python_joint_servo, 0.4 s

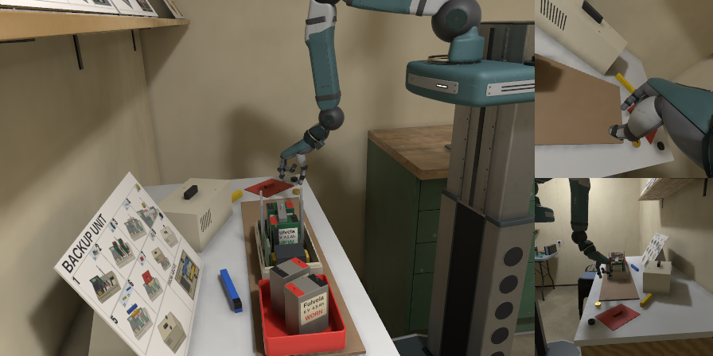R joints 34 68 121 -48 2, 431 -234 102, 5 0 -100, 81 -59 4, 23, tips 15 20 125, 15 73 125, 6 43 74. Torso joints 952. Camera 785 1007 587, -20 -92 -35, -97 23 -5
arm.servo_j([0.601, 1.179, 2.104, -0.831, 0.041])
arm.gripper.move(0.023)
arm.move_thumb(0.015, 0.020, 0.125)
arm.move_index(0.015, 0.073, 0.125)
arm.move_middle(0.006, 0.043, 0.074)
torso.move(0.952)

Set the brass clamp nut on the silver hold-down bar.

arm.servo_j([0.801, 1.280, 1.934, -0.735, -0.022])
arm.gripper.move(0.022)
